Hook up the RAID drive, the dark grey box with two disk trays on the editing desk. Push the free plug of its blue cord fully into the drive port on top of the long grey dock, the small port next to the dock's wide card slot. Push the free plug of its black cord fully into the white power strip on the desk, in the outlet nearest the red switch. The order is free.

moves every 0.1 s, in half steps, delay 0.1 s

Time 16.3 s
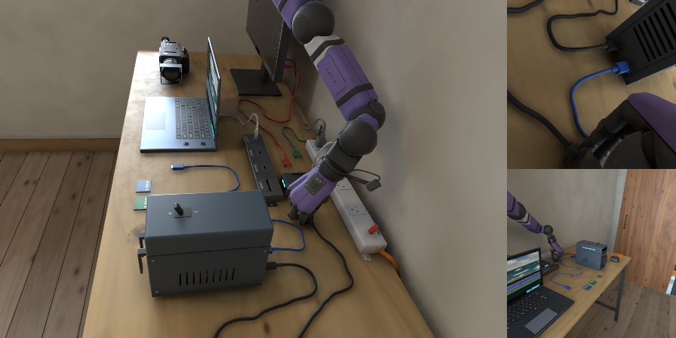C539 R549641389507596527422522441023t515522620i522561622m505558624r492526568l481529565e542550456

hold
Rt499507501i499490497m500493495
Rt499514501i499485495m500488493
Rt498515501i499486495m500489494
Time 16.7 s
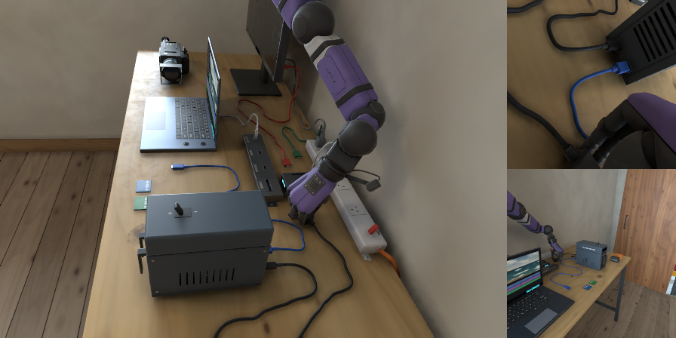C539 R549642389507596527422522441023t515520622i521559622m504556623r492526568l481529565e542550455

Rt498518499i500490497m501493497
Rt499520497i500493497m501495498
hold
Rt501518496
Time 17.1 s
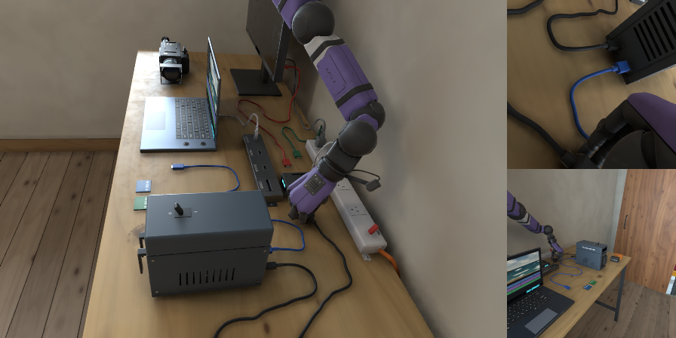C539 R549642389507596527422522442022t513519625i522556621m505555622r492526568l481529565e542550455

hold
hold
Rt503484499i500502500m500502500
Rt508477499i500503501m500503500
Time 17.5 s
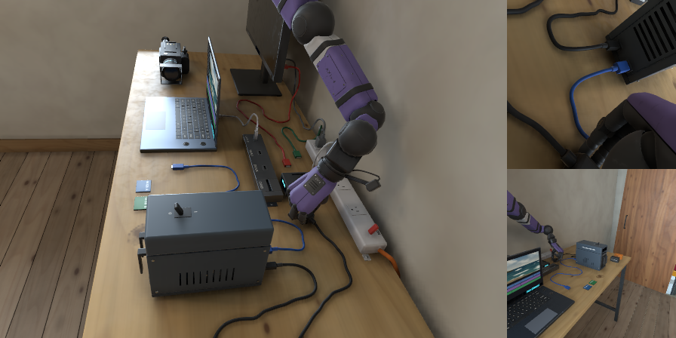C539 R549642389507596527422523442022t512519624i522557621m505555622r492526568l481529565e542550455

Rt511478498m500504500
Rt503484497i500500501m500502500
Rt497499498i499497500m500499500
Rt494506500
